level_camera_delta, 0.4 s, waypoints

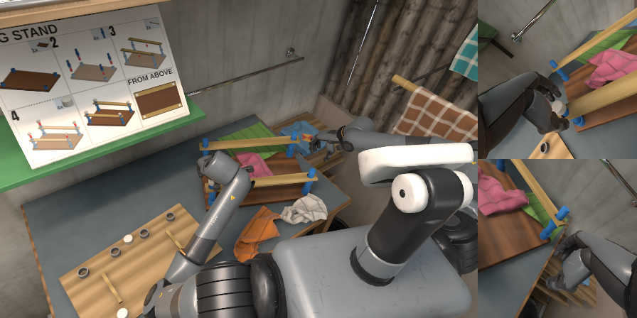R 379 854 892, 0 100 0, -63 0 78, 46, tips 17 16 123, 26 78 124, 6 78 124, -15 78 121. L -33 785 672, -2 100 6, 35 7 -94, 49, tips 16 -14 123, 26 -79 125, 6 -80 125, -15 -77 121. Base. Camera 1730, 5 71 70, 100 -7 0

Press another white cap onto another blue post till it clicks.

R500500500500500500499t500500500i500501500m500500500r500500500 L501495500500500500501t500501500i500500500m500500500r500497500
